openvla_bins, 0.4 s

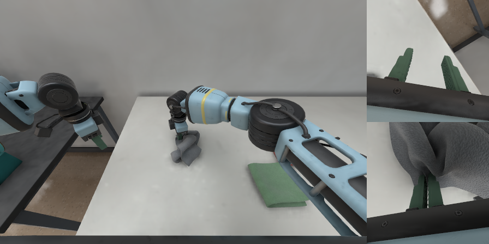R -20 73 627, 0 73 68, 30 65 -70, 4. L -303 68 458, 1 69 72, -64 -55 54, 50. Base. Head 0 46. Camera 1319, 0 -70 -72

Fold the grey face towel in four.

132 115 103 134 109 111 8 128 128 128 128 128 128 116 128 128 128 128 128
